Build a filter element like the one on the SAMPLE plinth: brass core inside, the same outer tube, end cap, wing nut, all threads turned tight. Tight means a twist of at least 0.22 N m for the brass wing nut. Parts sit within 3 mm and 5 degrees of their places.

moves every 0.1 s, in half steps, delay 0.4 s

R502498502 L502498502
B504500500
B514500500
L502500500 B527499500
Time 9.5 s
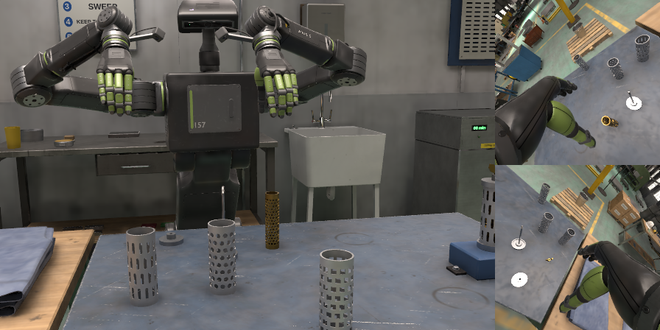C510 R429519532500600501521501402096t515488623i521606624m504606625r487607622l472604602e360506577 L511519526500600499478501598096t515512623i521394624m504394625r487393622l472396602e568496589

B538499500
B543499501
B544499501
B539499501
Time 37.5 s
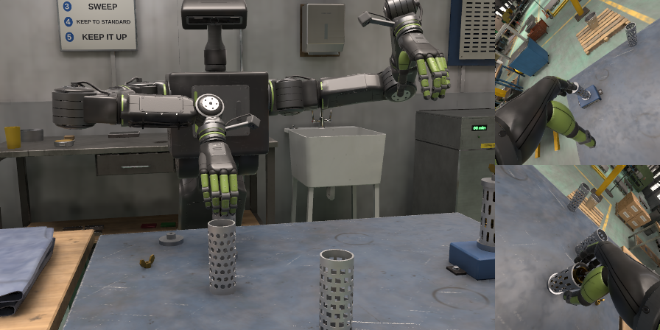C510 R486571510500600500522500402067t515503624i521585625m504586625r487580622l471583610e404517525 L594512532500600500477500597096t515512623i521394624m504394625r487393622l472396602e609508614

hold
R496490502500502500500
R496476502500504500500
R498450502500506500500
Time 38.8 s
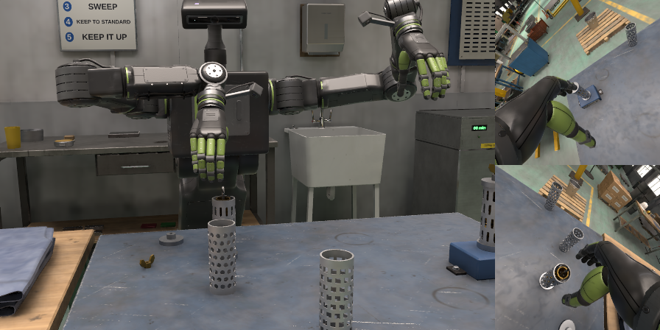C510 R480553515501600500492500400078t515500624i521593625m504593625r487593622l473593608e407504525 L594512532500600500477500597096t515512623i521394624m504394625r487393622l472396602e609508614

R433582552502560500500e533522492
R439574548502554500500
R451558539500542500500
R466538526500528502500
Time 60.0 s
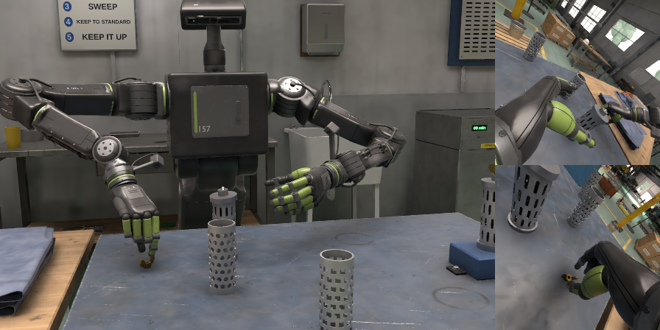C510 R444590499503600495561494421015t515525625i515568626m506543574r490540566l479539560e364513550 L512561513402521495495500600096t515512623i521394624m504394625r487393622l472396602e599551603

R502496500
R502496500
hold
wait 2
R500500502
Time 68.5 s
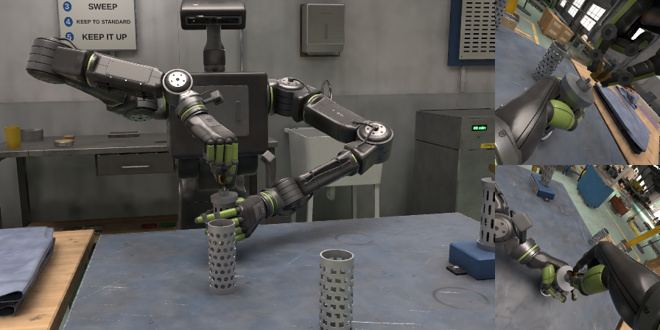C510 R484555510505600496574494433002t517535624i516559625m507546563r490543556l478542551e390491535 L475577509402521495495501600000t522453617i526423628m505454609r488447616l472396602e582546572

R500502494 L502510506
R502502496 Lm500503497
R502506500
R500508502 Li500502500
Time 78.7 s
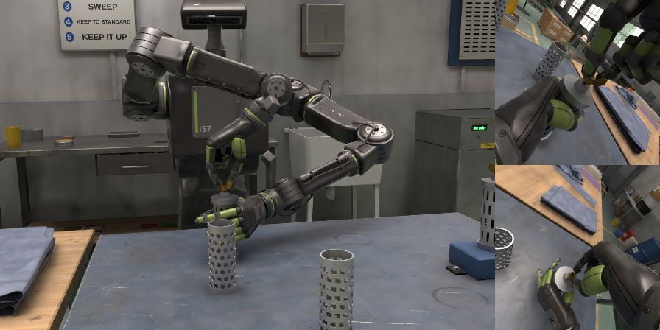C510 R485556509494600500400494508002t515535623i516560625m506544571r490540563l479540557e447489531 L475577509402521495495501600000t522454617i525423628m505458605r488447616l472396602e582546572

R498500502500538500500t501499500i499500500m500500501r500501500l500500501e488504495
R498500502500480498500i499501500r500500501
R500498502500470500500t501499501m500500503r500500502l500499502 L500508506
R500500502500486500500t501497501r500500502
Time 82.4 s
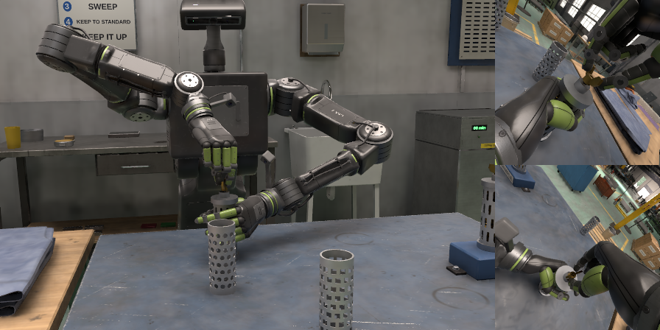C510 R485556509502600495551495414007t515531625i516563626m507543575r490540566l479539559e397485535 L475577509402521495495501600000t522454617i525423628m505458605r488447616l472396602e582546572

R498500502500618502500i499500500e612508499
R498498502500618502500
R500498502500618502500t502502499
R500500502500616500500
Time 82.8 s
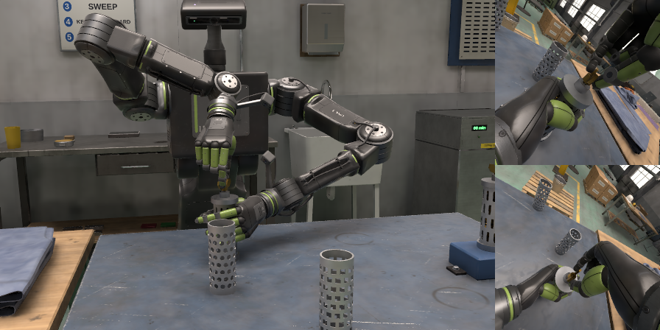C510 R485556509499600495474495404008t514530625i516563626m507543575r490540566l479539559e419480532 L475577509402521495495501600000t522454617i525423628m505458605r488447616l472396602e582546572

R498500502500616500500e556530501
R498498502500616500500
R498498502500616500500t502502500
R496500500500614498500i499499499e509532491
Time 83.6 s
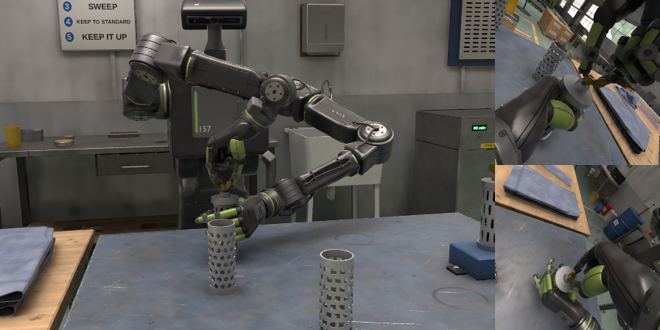C510 R485556509494600502409494542008t515530624i515563626m507543575r490540566l479539559e448492530 L475577509402521495495501600000t522454617i525423628m505458605r488447616l472396602e582546572

R498486504500402498500e533468520
R500484504500380500500i500500501e521464519
R500484502500378502500e497472510
R498484500498380500500t499499500e485452515
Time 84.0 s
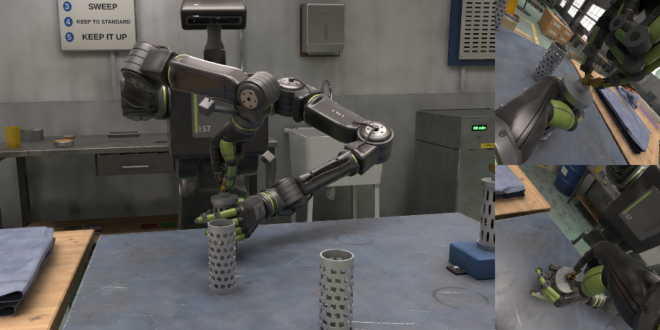C510 R485556509496600505446494584008t515530624i515562625m507543575r490540566l479539559e444496528 L475577509402521495495501600000t522454617i525423628m505458605r488447616l472396602e582546572

R498486500498380500500e473438520
R496488502500380502500e455446515
R498494502502380502500e436464504
R498496502500382500500
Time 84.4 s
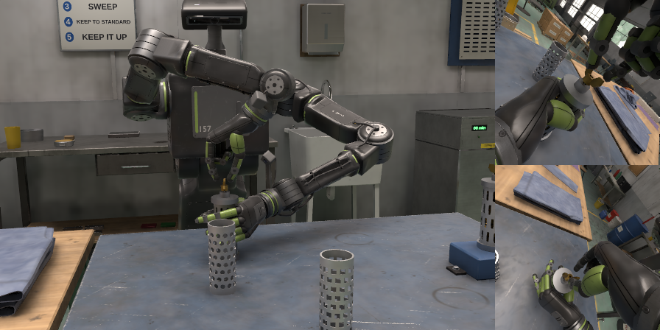C510 R485553509494600501401494513006t516532624i515563626m507543575r490540566l479539559e447489531 L475577509402521495495501600000t522454617i525423628m505458605r488447616l472396602e582546572

R498496502500380500500 L500510504
R496498502500380500500
R496498502500380500500
R498498502500382500500
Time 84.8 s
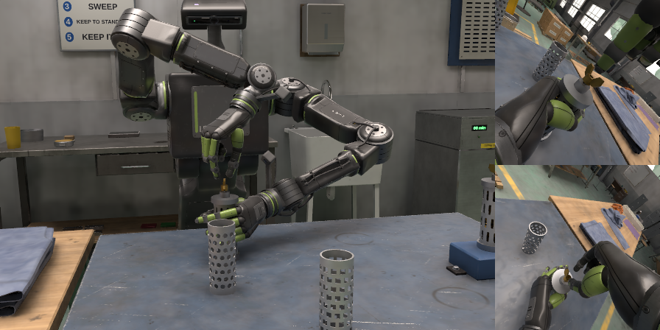C510 R485552509495600496428494431007t515531624i515562626m507543575r490540566l479539559e438478534 L475577509402521495495501600000t522454617i525423628m505458605r488447616l472396602e582546572

R498498500500390500500
R498498500500404498500
R498500498502416498500 L500508506
R498510498502438498500e457526507
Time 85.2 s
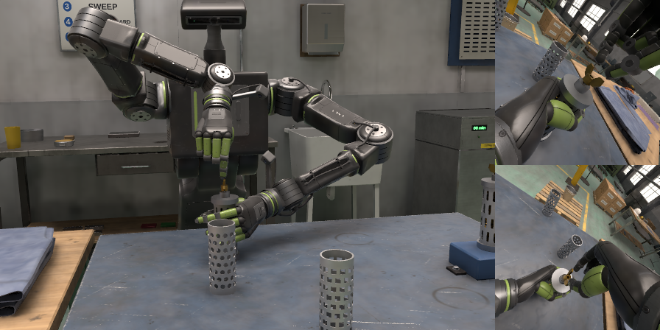C510 R485551509500600494509494401007t515531624i515562626m507543575r490540566l479539559e414477534 L475577509402521495495501600000t522454617i525423628m505458605r488447616l472396602e582546572

R500528498500472498500
R500530500
R500518500
hold
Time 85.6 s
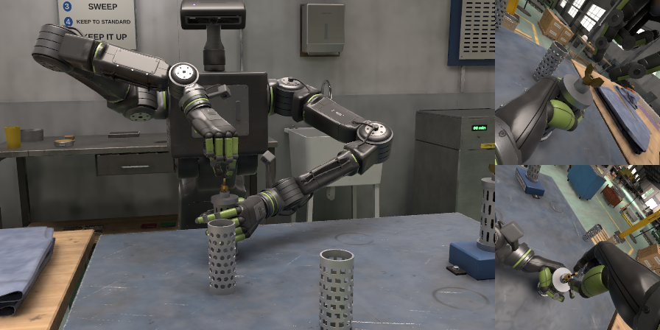C510 R485552509504600495570494429007t515531624i515562626m507543575r490540566l479539559e393485536 L475577509402521495495501600000t522454617i525423628m505458605r488447616l472396602e582546572

R500498502500500500500
R500498502
hold
hold
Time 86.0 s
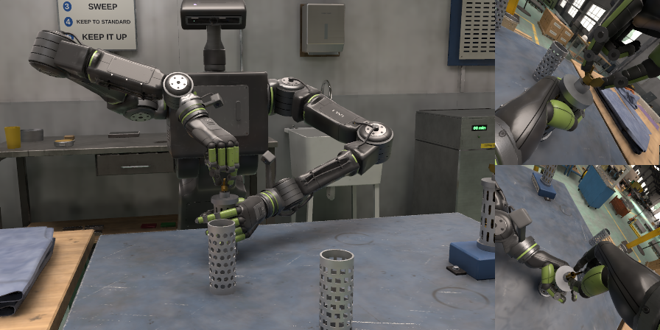C510 R485556509504600495575494434007t515531624i515562626m507543575r490540566l479539559e392488535 L475577509402521495495501600000t522454617i525423628m505458605r488447616l472396602e582546572

hold
R502498500
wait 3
R500500502502538500500e521502489
R502500502502576500500
R506498502500598500500
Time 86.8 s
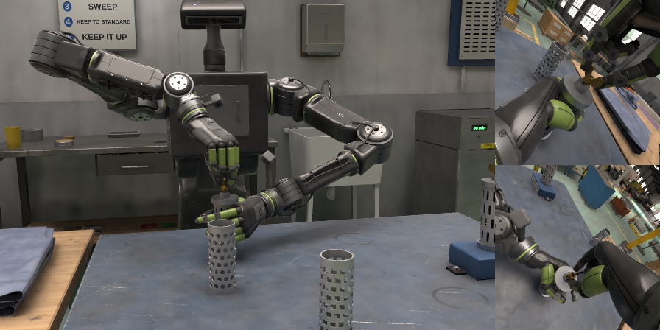C510 R485556509504600496575494434007t515531624i515562626m507543575r490540566l479539559e392488535 L475577509402521495495501600000t522454617i525423628m505458605r488447616l472396602e582546572

R504498502498610500500i500500499
R502498502498618500500e629476486
R502498500498622502500
R502498502500622502500
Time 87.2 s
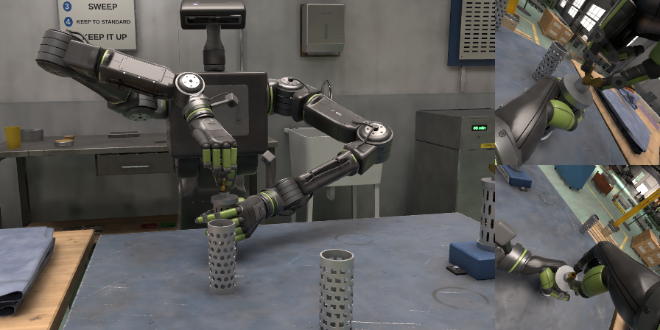C510 R485557509503600496547495412007t515531624i515563626m507543575r490540566l479539559e397488533 L475577509402521495495501600000t522454617i525423628m505458605r488447616l472396602e582546572

R500498502500622502500
R500500502500622502500t502502500e596514506
R500500502500622502500t503502500e589504516
R500498502500622500500i499500500e571512512
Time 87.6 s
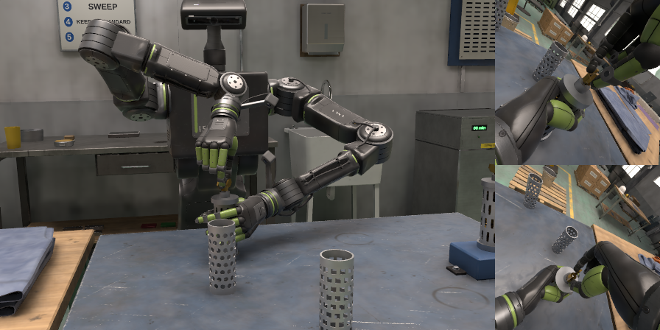C510 R485557509498600495464494407008t514530624i516562625m507543575r490540566l479539559e421483530 L475577509402521495495501600000t522454617i525423628m505458605r488447616l472396602e582546572

R500498502500620500500e544540497
R498498502500620500500
R498500502500620500500t502501500e518534493
R498500502500620500500
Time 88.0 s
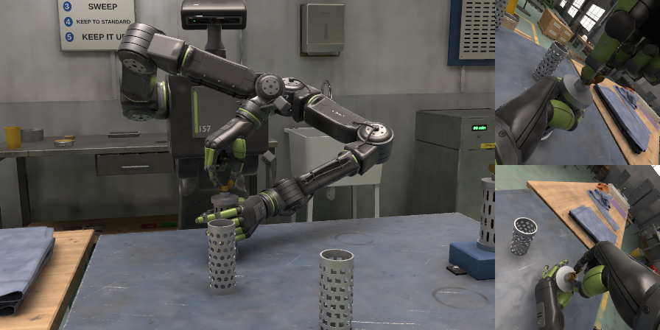C510 R485557509494600498405494471008t514530624i516563625m507543575r490540566l479539559e441486531 L475577509402521495495501600000t522454617i525423628m505458605r488447616l472396602e582546572

R498498502500620500500
R496496500500574500500 L498510504
R498490502500482498500e512486507
R500486504500410498500t501501500e533464522 L500508506
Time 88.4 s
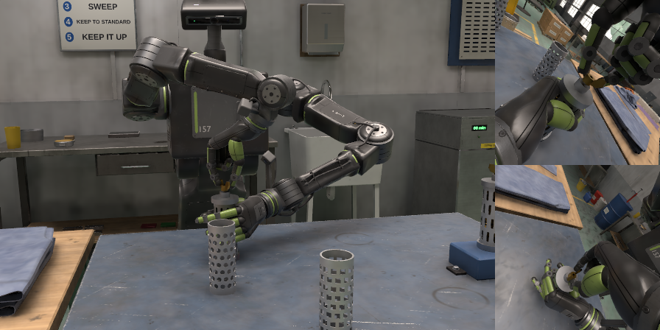C510 R486557509495600503418494556007t516531624i515563625m507543575r490540566l479539559e448493530 L475577509402521495495501600000t522454617i525423628m505458605r488447616l472396602e582546572

R500484504500382500500t500501500e523464519
R498484502500378502500t499500500e497472510
R498482500498378502500t499499500e483458513
R498484500498380500500t499499500e473440518
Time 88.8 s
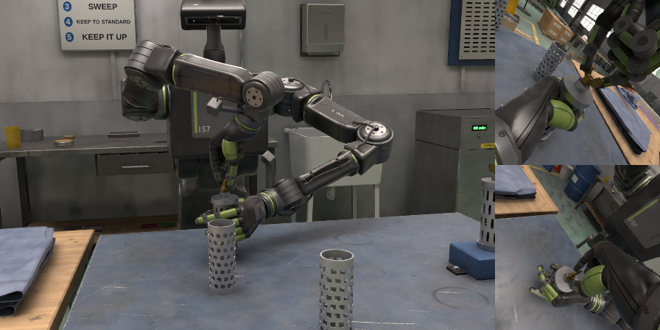C510 R485556509497600504433495574007t516531624i515563625m507543575r490540566l479539559e446495529 L475577509402521495495501600000t523454617i525423628m505458605r488447616l472396602e582546572

R496490502500380502500e457442517
R496494502500380502500
R498496502500380500500e418480497
R498496502500380500500 L498510506
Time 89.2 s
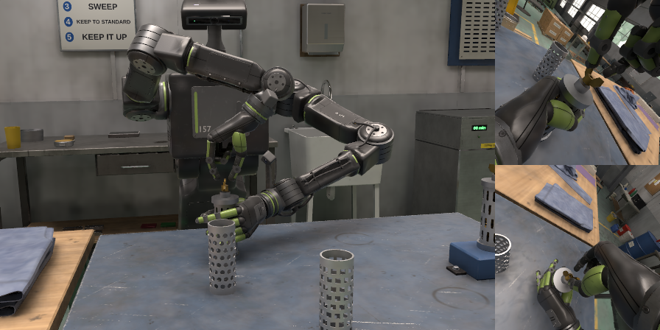C510 R486553509494600499400494493007t516531625i515563625m507543575r490540566l479539559e447486532 L475577509402521495495501600000t523454617i525423628m505458605r488447616l472396602e582546572

R496498502500382500500
R498498502500380500500
R498498502502380500500e372522504
R496498502500388500500
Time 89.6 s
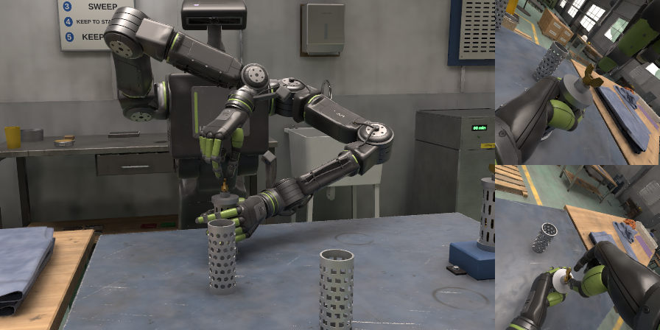C510 R486552509497600495443494418007t515531625i515563625m507543575r490540566l479539559e434477534 L475577509402521495495501600000t523454617i525423628m505458605r488447616l472396602e582546572

R496498500500402498500
R498500498500414500500
R500510498500436500500e455526507
R500528498502470498500e480520499
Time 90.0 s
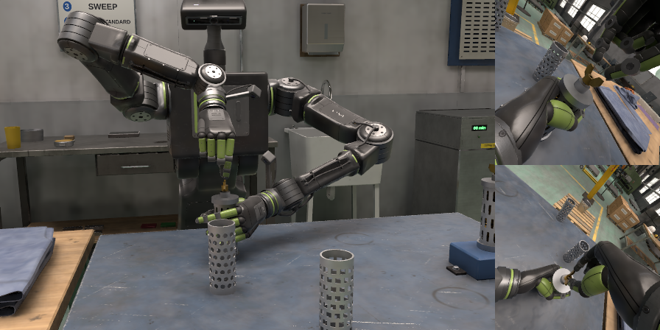C510 R485552509501600494528494404007t515531625i515563625m507543575r490540566l479539559e409479534 L475577509402521495495501600000t523454617i525423628m505458605r488447616l472396602e582546572

R500532500502512498500e505524486
R500518500500558500500 L498508506
R500504500500586500500
R502496500500604498500 L500508506
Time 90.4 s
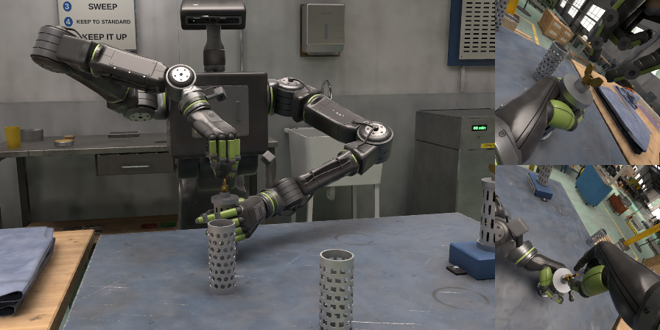C510 R485553509504600495575494434007t515531625i515563625m507543575r490540566l479539559e393485536 L475577509402521495495501600000t523454617i525423628m505458605r488447616l472396602e582546572

R502498502500616500500
R500498502498622500500e633480488
R500498502498622502500
R500498502500622502500
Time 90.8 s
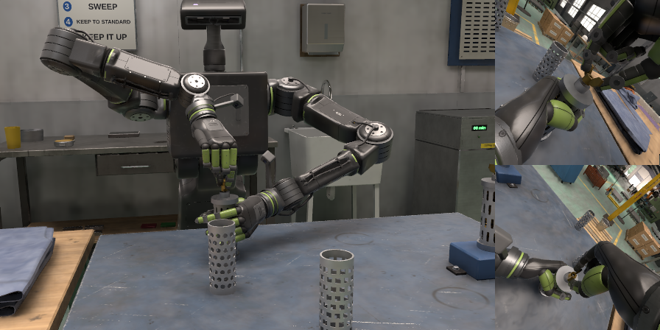C510 R485557509502600495539495408008t515530625i515563625m507543575r490540566l479539559e399487533 L475577509402521495495501600000t523454617i525423628m505458605r488447616l472396602e582546572

R500498502500624502500t502502500
R498500502500624502500i500500501e592512510
R498500502502622500500e579506515
R500498502500620500500t502502499
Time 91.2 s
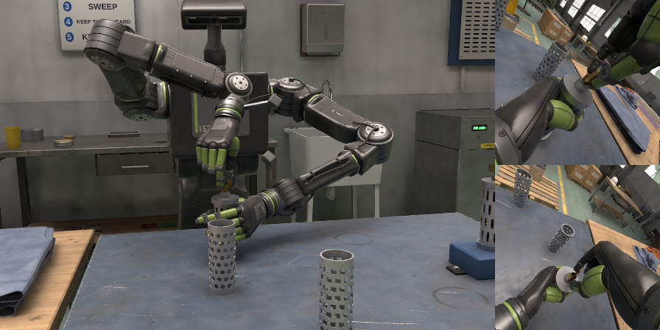C510 R485557509498600494454494411008t514530625i515563625m507543575r490540566l479539559e424484530 L475577509402521495495501600000t523454617i525423628m505458605r488447616l472396602e582546572

R500498502500620500500
R498500502500620500500i500499499e522540493
R496500502500620498500e509528491
R498498502500620498500
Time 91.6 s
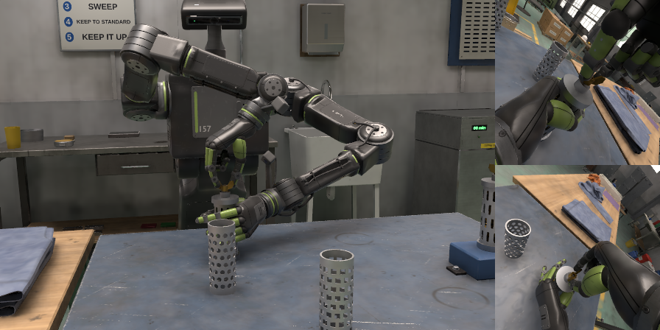C510 R485557509494600499402494482008t515530625i515563626m507543575r490540566l479539559e443486531 L475577509402521495495501600000t523454617i525423628m505458605r488447616l472396602e582546572

R498496500500608500500
R498492502500530500500t500501500
R498488504500438498500e523478513
R500484504500390500500
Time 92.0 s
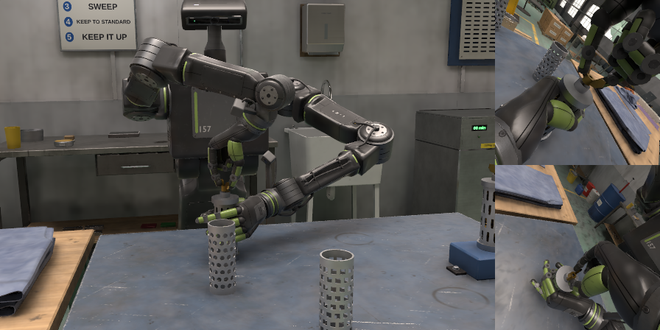C510 R486557509495600503424494565007t516531624i516563625m507543575r490540566l479539559e448494530 L475577509402521495495501600000t523454617i525423628m505458605r488447616l472396602e582546572

R498484504500380502500t500499500e511468515
R498484502500378502500e487468509
R496484500500378500500e479446517
R498486500500380500500e467436520
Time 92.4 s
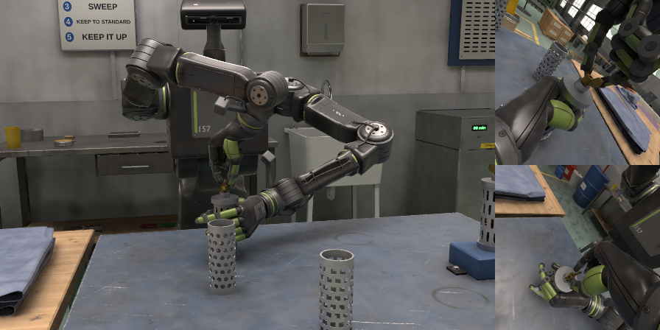C510 R485556509496600504425495566006t516532624i515562625m507543575r490540566l479539559e447494529 L475577509402521495495501600000t523454617i525423628m505458605r488447616l472396602e582545572

R496490502500382502500e449448513
R496496502500380500500e428472500
R498498502500380500500
R498498502500380500500
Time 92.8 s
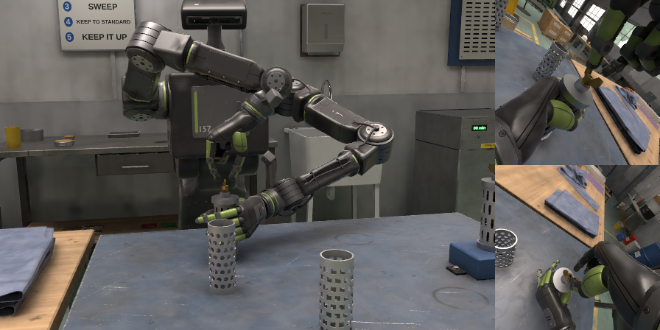C510 R485553509494600499402494481007t515531624i515562625m507543575r490540566l479539559e446485533 L475577509402521495495501600000t523454617i525423628m505458605r488447616l472396602e582546572

R498496502500380500500
R498498502500380500500
R496498502500382500500
R496498500500396498500e389534513
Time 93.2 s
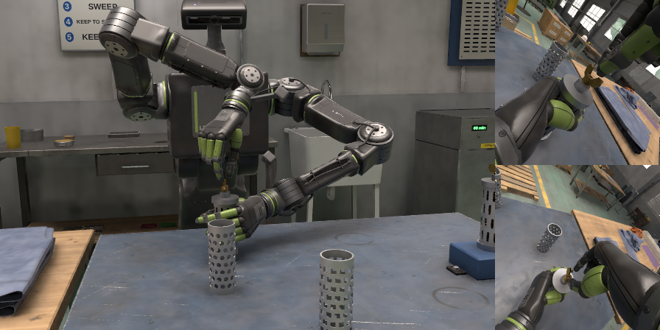C510 R485552509497600495453494412007t515531624i515562625m507543575r490540566l479539559e431477534 L475577509402521495495501600000t523454617i525423628m505458605r488447616l472396602e582546572

R498498500500410498500
R498502500500422500500
R498518498502452498500
R500532498502482498500
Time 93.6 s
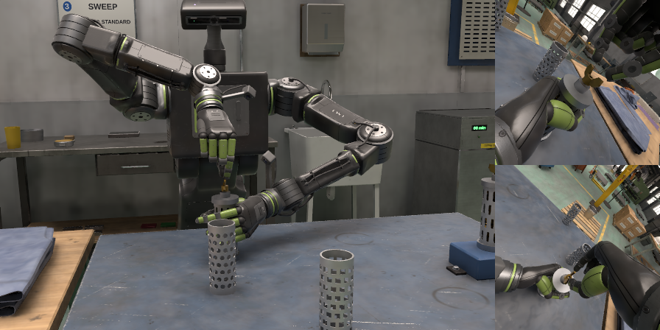C510 R485552509501600494538494408007t515531624i515562625m507543575r490540566l479539559e406480534 L475577509402521495495501600000t523454617i525423628m505458605r488447616l472396602e582546572

R500526500
hold
hold
L498510506
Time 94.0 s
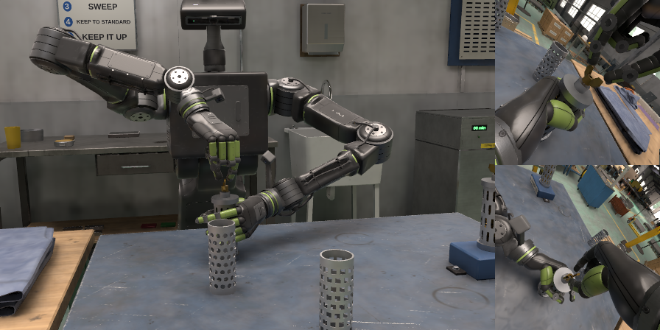C510 R485554509504600496575494434007t515531624i515562625m507543575r490540566l479539559e392486536 L475577509402521495495501600000t523454617i525423628m505458605r488447616l472396602e582546572

R500500500500508500500
R500500500500540500500
R502500502500572500500
R504498502500594500500 L500508506
R504498502500610500500
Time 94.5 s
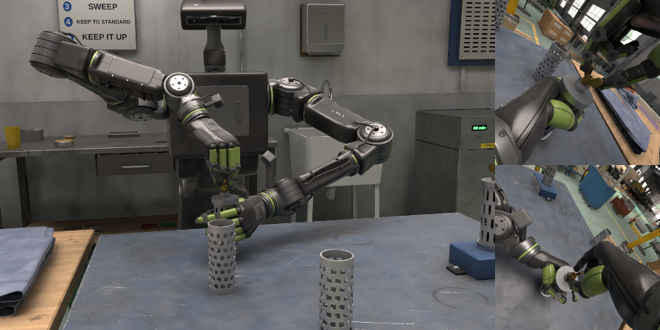C510 R485557509504600496575494434007t515531624i515562625m507543575r490540566l479539559e392488535 L475577509402521495495501600000t523454617i525423628m505458605r488447616l472396602e582546572

R502498502498618500500
R500498502498622502500
R500498502500622502500e623502496
R500500502500622502500i499501500
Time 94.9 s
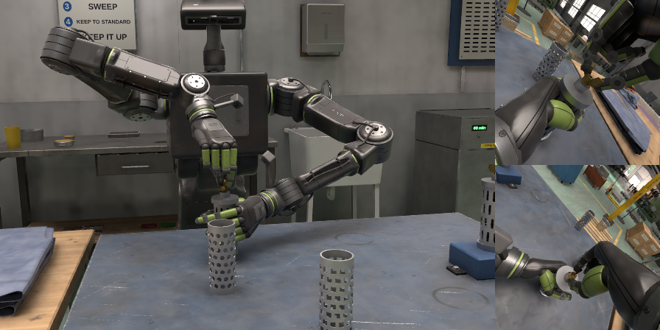C510 R485557509502600495539495408008t515530624i516562625m507543575r490540566l479539559e402486532 L475577509402521495495501600000t523454617i525423628m505458605r488447616l472396602e582546572

R500500502500622502500t501502500e596516506
R500500504500622500500e587506515
R500498502500622500500t502502501
R500498502500620500500
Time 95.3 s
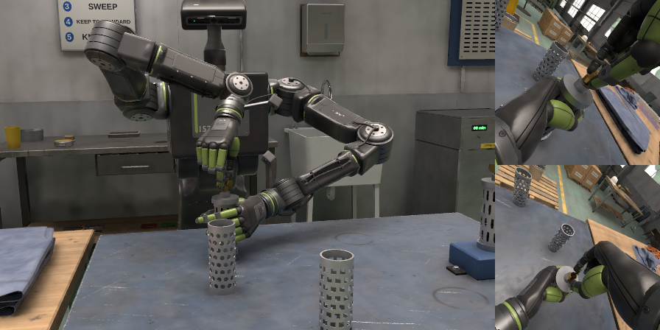C510 R485557509498600495454494411008t514530624i516562625m507543575r490540566l479539559e427484530 L475577509402521495495501600000t523454617i525423628m505458605r488447616l472396602e582546572

R498500502502620500500
R496500502500620500500i500499500e516532493
R498498502500620500500
R498498502500620498500t500501499
